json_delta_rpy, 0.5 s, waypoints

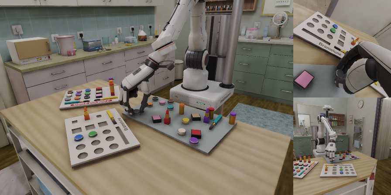R 584 -7 34, 0 -1 -100, 83 -55 0, 23, tips 22 44 176, 33 89 178, 9 87 177, -14 57 90, -30 56 81. Base. Camera 1120 524 421, -69 -60 -40, -65 76 -3

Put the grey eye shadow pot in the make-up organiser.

{"arm": {"position": {"x": 26.5, "y": 11.4, "z": 22.1}, "grip": 0.05, "thumb": {"thumb_x": 0.0, "thumb_y": 6.9, "thumb_z": -1.9}, "index": {"index_x": 0.1, "index_y": -4.3, "index_z": -1.1}, "middle": {"middle_x": 0.0, "middle_y": -4.2, "middle_z": -1.2}, "ring": {"ring_x": 0.2, "ring_y": 1.2, "ring_z": -7.8}, "little": {"little_x": 0.0, "little_y": 2.0, "little_z": -6.4}}}
